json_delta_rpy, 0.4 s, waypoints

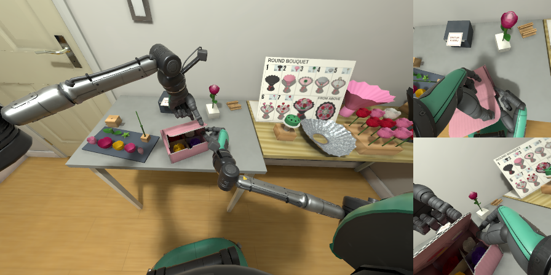R 517 -113 95, 80 48 -36, 57 -80 19, 0, tips 16 39 125, 16 55 126, 7 44 68, -10 41 61, -22 40 55. L 527 -79 156, -38 -39 -83, -85 -19 48, 57, tips 15 2 124, 15 -96 125, 7 -43 74, -10 -40 66, -21 -39 59. Base. Camera 147 -20 489, 64 -18 -75, -23 -97 3

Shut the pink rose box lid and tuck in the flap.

{"right": {"position": {"x": 0.0, "y": 0.0, "z": -0.8}, "rotation": {"roll": 0.2, "pitch": 0.3, "yaw": 0.2}, "thumb": {"thumb_x": -0.1, "thumb_y": 16.1, "thumb_z": -6.1}, "index": {"index_x": 3.0, "index_y": -16.2, "index_z": -7.1}, "middle": {"middle_x": -0.1, "middle_y": 0.0, "middle_z": -2.2}, "ring": {"ring_x": 0.0, "ring_y": 1.0, "ring_z": -3.5}, "little": {"little_x": 0.0, "little_y": 1.0, "little_z": -2.0}}, "left": {"position": {"x": -8.4, "y": -3.7, "z": -11.2}, "rotation": {"roll": 1.6, "pitch": -7.4, "yaw": 0.3}, "thumb": {"thumb_x": -0.3, "thumb_y": -0.1, "thumb_z": 0.4}, "index": {"index_x": 0.0, "index_y": -0.5, "index_z": 0.2}, "middle": {"middle_x": 0.0, "middle_y": 0.0, "middle_z": -0.7}, "little": {"little_x": -0.5, "little_y": -0.4, "little_z": -0.3}}, "base": {"forward": 0.5, "left": -0.3, "turn_left": 0.0}}
